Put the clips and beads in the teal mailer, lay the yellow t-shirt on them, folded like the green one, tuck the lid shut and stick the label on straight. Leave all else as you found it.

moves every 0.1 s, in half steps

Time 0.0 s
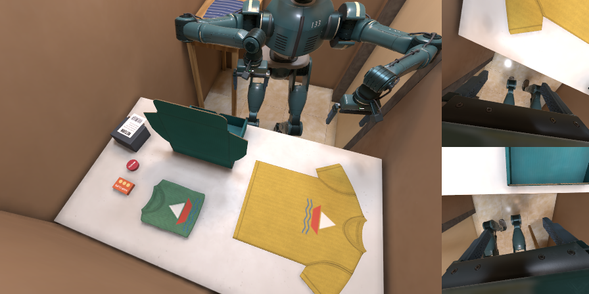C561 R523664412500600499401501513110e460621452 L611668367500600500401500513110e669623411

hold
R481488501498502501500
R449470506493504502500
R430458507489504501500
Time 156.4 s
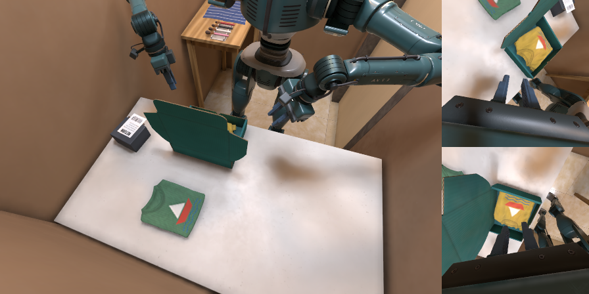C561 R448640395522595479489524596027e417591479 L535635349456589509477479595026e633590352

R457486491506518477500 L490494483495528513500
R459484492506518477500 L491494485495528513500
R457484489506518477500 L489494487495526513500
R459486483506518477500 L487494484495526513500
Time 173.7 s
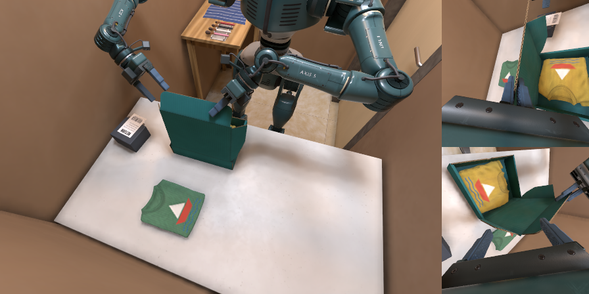C561 R441632376558569458568430478100e417593474 L488629351428563470527564572008e597601344

L500504500484500506500
L501506504475500508500
L501508504473500510500
L501510504473500510500
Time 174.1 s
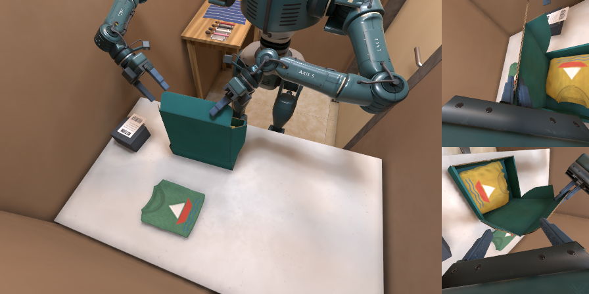C561 R441632376558569458568430478100e417593474 L488630352425553461523577560008e597604344

L503510505473500510500
L501512502473500510500
L501512502473500510500
L501512502473498510500
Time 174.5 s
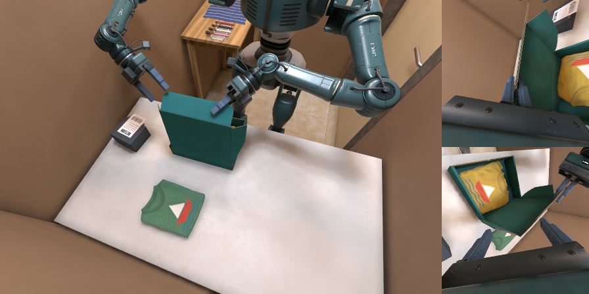C561 R441632376558569458568430478100e417593474 L488631353422540453517587546007e597610346

L501512502473498508509
L501510502473500508500e498520508
L501512502473500508500
L502510500478500507500
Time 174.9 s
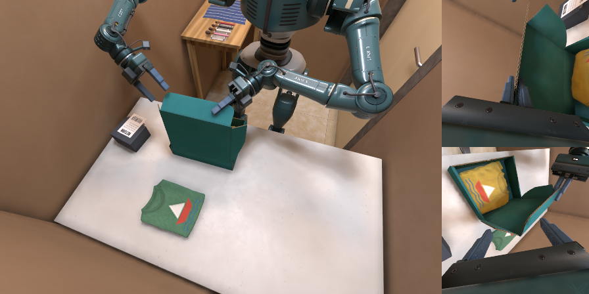C561 R441632376558569458568430478100e417593474 L489633354420523445510596525007e597615348

L500508500489500503500
L500506498496500501500
hold
hold
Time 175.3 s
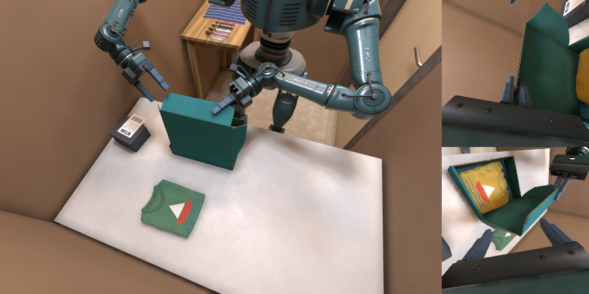C561 R441632376558569458568430478100e417593474 L489633354419520445509597522007e597617348

L502508499491498504500
L502512500480498507500
L502514500473500508500
L502514500471500509500
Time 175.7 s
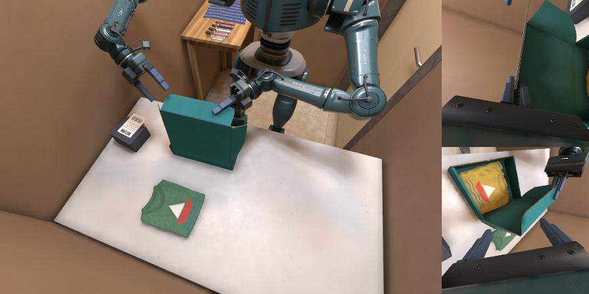C561 R442632376558569458568430478100e417593474 L489634355419509443505599510007e597620350

L502514500471500509500
L502512500471500509500e496516507
L502512499471500509500
L500510498477500509500
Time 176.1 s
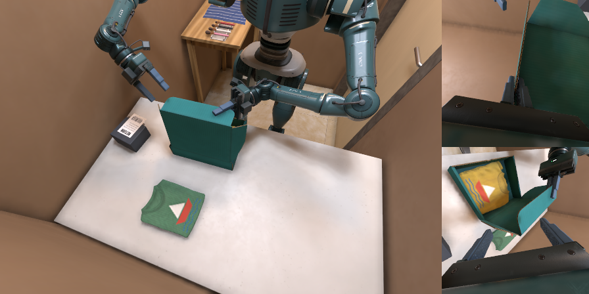C561 R441632376558569458568430478100e417593474 L489636355419489443497599485007e597624352

hold
hold
L500500500
hold
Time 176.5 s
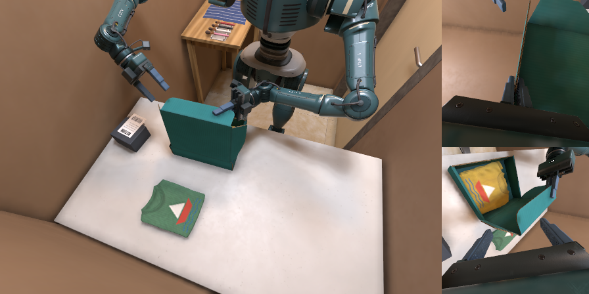C561 R441632376558569458568430478100e417593474 L489636355419487443496598483007e597625352

hold
hold
hold
L500504500491500504500
L500506500480500505500
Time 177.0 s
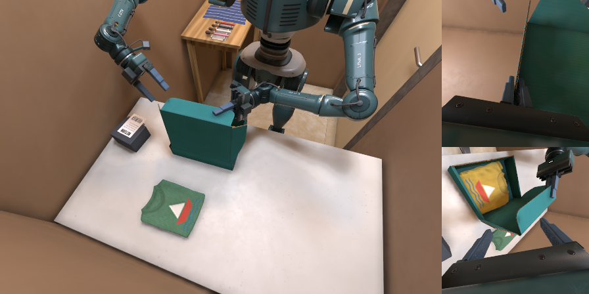C561 R441632376558569458568430478100e417593474 L489636355419483444494598479007e597626353

L500508500475500508500
L500508498475500508500
L499508498475500508500
L499508498475500508500
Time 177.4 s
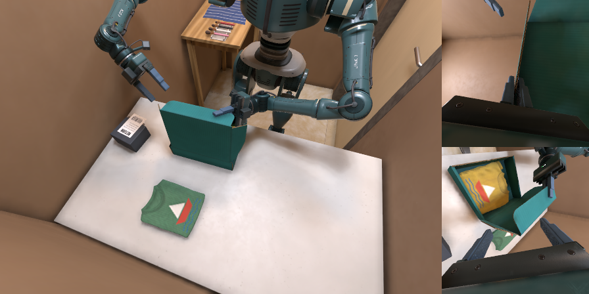C561 R441632376558569458568430478100e417593474 L489637355421468448488591461007e595628354

L500508500475500510500
L500508500475500510500e483504504
L499508498475500508500
L499508498475500508500
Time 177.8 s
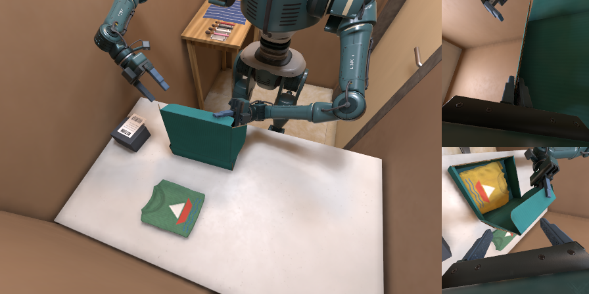C561 R441632376558569458568430478100e417593474 L489639354423454456483582445007e592629355

hold
L500502500496500501500
hold
hold
hold
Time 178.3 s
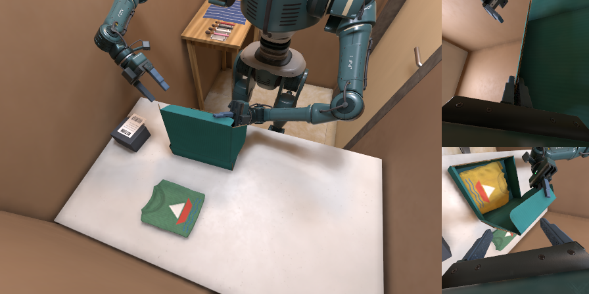C561 R441632376558569458568430478100e417593474 L489639354424451458482579442007e591630355

L500498500511500497510
L500494500525500492508
L500492500532500490500
L500492500532500490505
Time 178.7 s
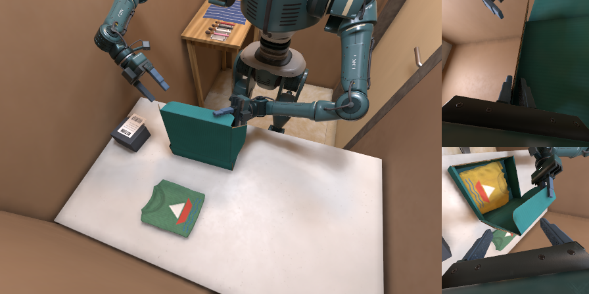C561 R441632376558569458568430478100e417593474 L489637355421464450487589457015e594629355

L500492500532500490500
L502494500532500490509e511486490
L501492502530500489500
L501492502530500489508
